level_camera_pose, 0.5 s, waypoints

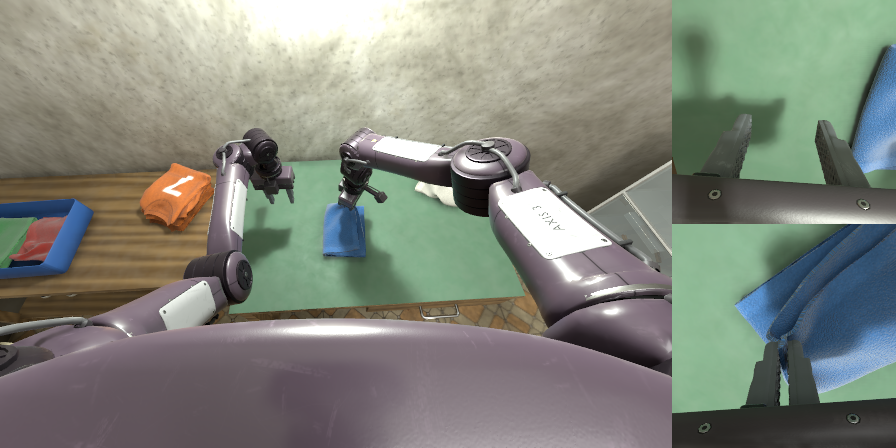R 54 694 470, 0 99 14, -50 12 -86, 6. L -168 641 454, 7 100 -4, 100 -7 -1, 52. Base. Head 0 60. Camera 778, 0 87 49, 100 0 0
R513673368500599514450512414006 L458660363507600496600493499052 B500500500 E500500

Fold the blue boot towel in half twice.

R518677371499599514476513404007
